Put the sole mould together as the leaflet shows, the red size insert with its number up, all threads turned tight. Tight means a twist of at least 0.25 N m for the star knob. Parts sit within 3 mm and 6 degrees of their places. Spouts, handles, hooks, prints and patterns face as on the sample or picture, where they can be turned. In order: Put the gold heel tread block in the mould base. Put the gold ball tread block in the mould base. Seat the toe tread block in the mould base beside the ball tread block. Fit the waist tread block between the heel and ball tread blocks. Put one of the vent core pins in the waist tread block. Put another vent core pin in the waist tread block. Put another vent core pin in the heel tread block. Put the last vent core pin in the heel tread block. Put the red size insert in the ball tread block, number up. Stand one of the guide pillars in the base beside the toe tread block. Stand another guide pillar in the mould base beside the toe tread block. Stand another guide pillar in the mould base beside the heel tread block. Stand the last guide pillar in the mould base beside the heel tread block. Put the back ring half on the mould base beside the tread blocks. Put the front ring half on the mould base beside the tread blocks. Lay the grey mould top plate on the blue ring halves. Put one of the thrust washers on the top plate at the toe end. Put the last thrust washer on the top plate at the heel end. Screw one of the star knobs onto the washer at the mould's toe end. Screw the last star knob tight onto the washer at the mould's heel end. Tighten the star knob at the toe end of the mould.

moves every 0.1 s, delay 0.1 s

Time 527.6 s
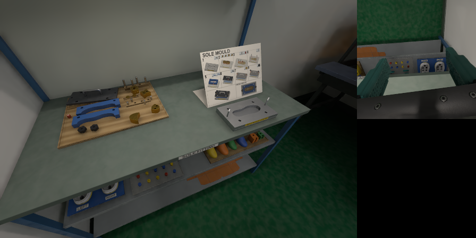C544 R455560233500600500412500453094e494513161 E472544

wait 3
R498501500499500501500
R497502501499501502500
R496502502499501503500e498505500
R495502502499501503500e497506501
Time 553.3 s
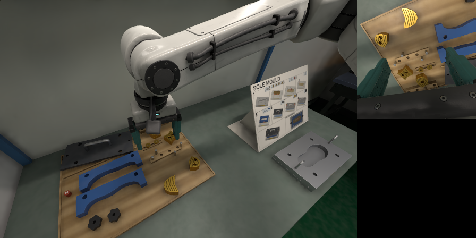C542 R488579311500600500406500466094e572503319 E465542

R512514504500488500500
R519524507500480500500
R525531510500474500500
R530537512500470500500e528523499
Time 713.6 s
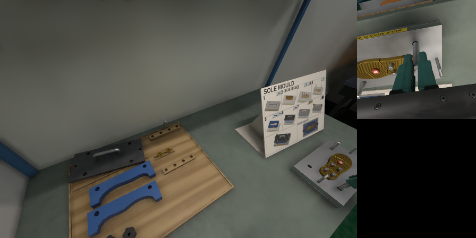C542 R642615299491598518412501452012e649520210 E465542

R500510499
R500512500
R500512500
R500512499
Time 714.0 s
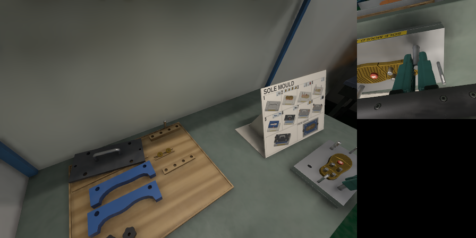C542 R642619299491598519412501452012e649524211 E465542

R500513499
R500517499
R500518499
hold
hold
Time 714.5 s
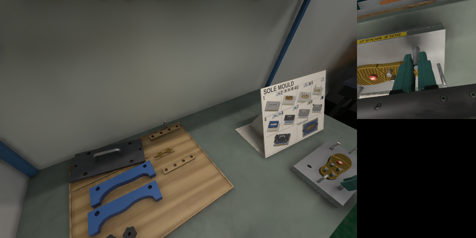C542 R642620299490598519412501452012e649525211 E465542

R500509499
R500502499499500500511e500498501
R500500499e500497502
Re500498501
hold
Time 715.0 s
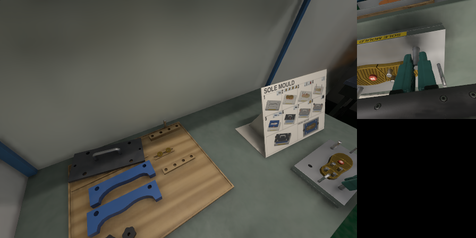C542 R642619299490598519412500452015e649523211 E465542

R500498500
R500491500
R499484501500500500506
R493480503
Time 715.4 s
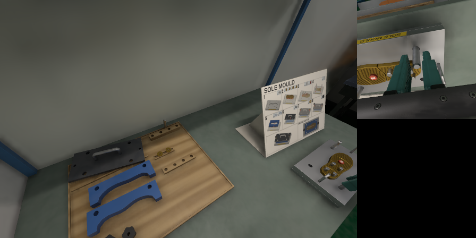C542 R642617299490598518412500452023e649521211 E465542

R484479507
R470480515
R457483521e503490525
R448487525
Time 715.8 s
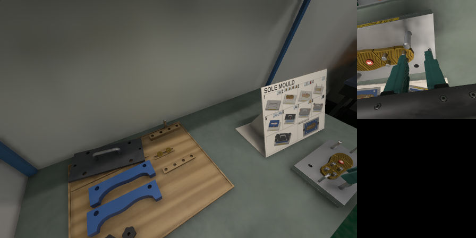C542 R635609302490598518412501452029e649516213 E465542

R445491527
R445494527
R445495527
R444497527e500508552
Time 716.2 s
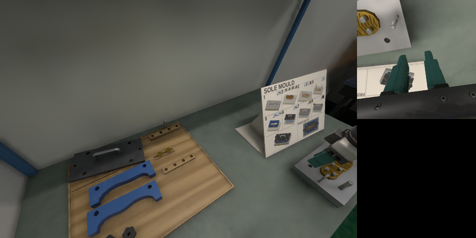C542 R612605313491598518412501452029e651517229 E465542

R444499527e496509556
R445500527500499500500e492511558
R444501527e488513559
R444502527e482514560
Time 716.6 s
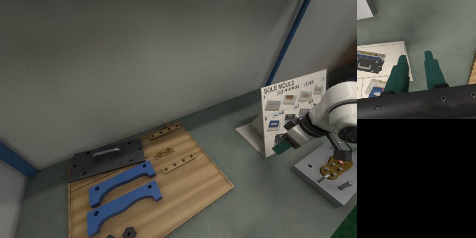C542 R588604325491598518413501451029e649521253 E465542

R445503527e478512559
R445504527e471512559
R445505527e469511555
R444505527e465512552
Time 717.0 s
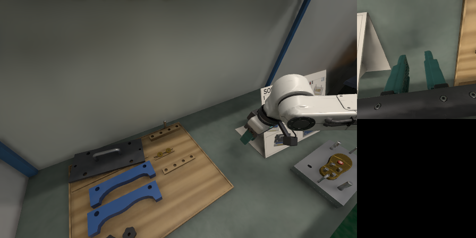C542 R564606337491598518413501451029e639527279 E465542

R444503527e460512549
R444504527e458511545
R445503527501499501500e455509540
R445502527e452507537
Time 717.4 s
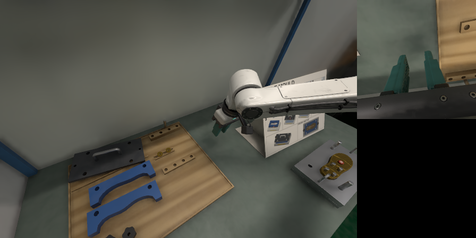C542 R540607348491598518413500451029e621530301 E465542

R445502527e449506534
R445503526e447509530
R445501527e447508525
R445500527e444505522
